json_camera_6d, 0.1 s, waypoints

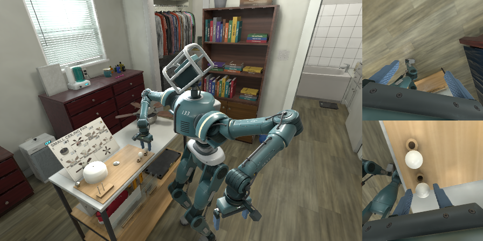R -255 203 1386, 3 87 50, -88 -22 42, 51. L 185 372 701, 3 87 49, -94 19 -29, 110. Base. Camera 906, -4 -87 -49
{"right": {"position": [-0.255, 0.203, 1.386], "rotation": [-0.475, 0.448, -0.758, -0.880, -0.216, 0.424], "gripper": 0.051}, "left": {"position": [0.185, 0.372, 0.701], "rotation": [0.343, 0.456, -0.821, -0.939, 0.191, -0.286], "gripper": 0.110}, "base": [0.000, 0.000, 0.000]}

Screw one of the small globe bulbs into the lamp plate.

{"right": {"position": [-0.255, 0.202, 1.384], "rotation": [-0.475, 0.445, -0.759, -0.880, -0.216, 0.424], "gripper": 0.030}, "left": {"position": [0.185, 0.371, 0.702], "rotation": [0.337, 0.459, -0.822, -0.941, 0.186, -0.282], "gripper": 0.110}, "base": [0.000, 0.000, 0.000]}
